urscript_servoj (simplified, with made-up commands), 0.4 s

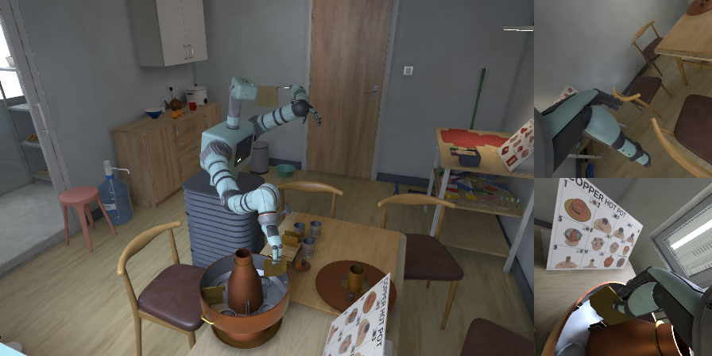R joints 57 51 29 56 31 -103 51, 565 -672 990, 2 -5 -100, 56 -83 5, 0, tips 13 34 104, 17 45 105, 3 45 105. L joints 125 16 88 123 35 144 9, 350 445 1128, 0 0 -100, -100 9 0, 81, tips 13 10 103, 18 -89 104, 3 -90 105. Torso joints 206. Base. Camera 876 -1447 1658, -36 83 -42, 92 39 -1
right: servoj([0.9973, 0.8871, 0.5036, 0.9842, 0.5388, -1.7968, 0.8820])
right: rq_move(255)
right: set_thumb([0.013, 0.034, 0.104])
right: set_index([0.017, 0.045, 0.105])
right: set_middle([0.003, 0.045, 0.105])
left: servoj([2.1852, 0.2804, 1.5367, 2.1458, 0.6187, 2.5215, 0.1507])
left: rq_move(0)
left: set_thumb([0.013, 0.010, 0.103])
left: set_index([0.018, -0.089, 0.104])
left: set_middle([0.003, -0.090, 0.105])
set_torso([0.206])
set_base([0.000, 0.000, 0.0000])

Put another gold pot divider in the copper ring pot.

right: servoj([0.9040, 0.8497, 0.5000, 1.0316, 0.5225, -1.7164, 0.8785])
right: set_thumb([0.014, 0.047, 0.099])
right: set_index([0.017, 0.037, 0.102])
right: set_middle([0.004, 0.040, 0.103])
